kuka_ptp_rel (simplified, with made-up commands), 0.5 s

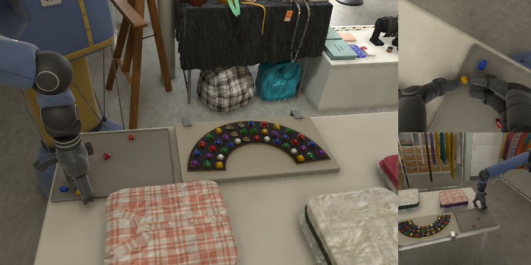R joints 114 46 -126 110 -68 9 -17, 721 -325 -10, -1 0 -100, -98 22 1, 20, tips 0 -22 158, 15 20 160, -15 20 160. Torso joints 521. Base. Camera 1339 -530 725, -52 54 -66, 70 71 3

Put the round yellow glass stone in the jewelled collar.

PTP_REL {A1 0.04, A2 0.03, A3 0.02, A4 0.06, A5 -0.04, A6 0.02, A7 0.03}
GRIP(4.9)
SET_thumb({thumb_x 0.0, thumb_y 8.1, thumb_z -0.3})
SET_index({index_x 0.0, index_y -8.3, index_z 0.1})
SET_middle({middle_x 0.0, middle_y -8.3, middle_z 0.1})
